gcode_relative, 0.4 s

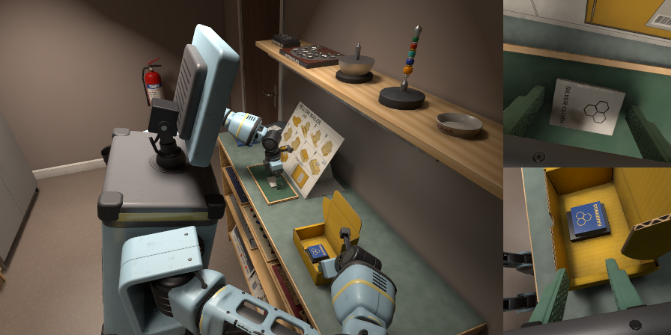R 448 -129 76, 2 63 -78, 100 -3 0, 44. L 467 413 21, 8 0 -100, -3 -100 0, 97. Base. Camera 79 -664 848, 21 81 -55, 96 -27 -3

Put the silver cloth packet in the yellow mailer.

T1 G91 G1 X0.0 Y0.0 Z0.0 A0.0 B0.0 C0.0 S44.4
T2 G91 G1 X-0.2 Y-0.2 Z-0.4 A0.0 B0.0 C0.0 S58.4
